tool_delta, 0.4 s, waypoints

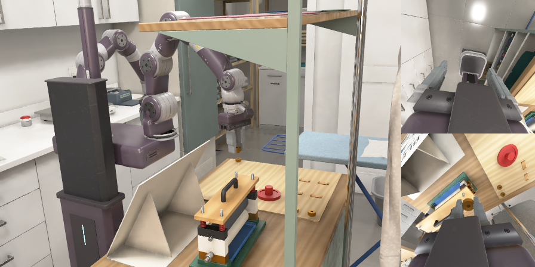R 97 424 1244, 4 100 0, 80 -3 60, 26. L -264 515 1926, 0 100 0, 88 0 -48, 94. Base. Camera 693, -1 28 96, 100 5 0

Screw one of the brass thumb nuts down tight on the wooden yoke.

R495483531502502499475 L500501500 B500500500
